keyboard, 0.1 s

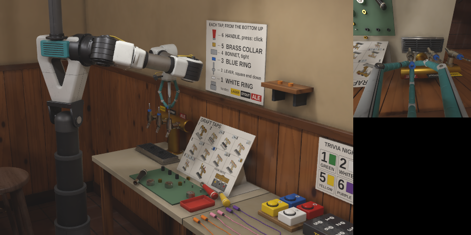R -41 577 2454, 0 99 10, -5 -10 99, 16, tips 0 -15 199, 12 7 200, -12 6 200. Base. Camera 882, 0 25 97, 100 0 0

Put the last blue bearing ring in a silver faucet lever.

> x15 index 0 -1 -1
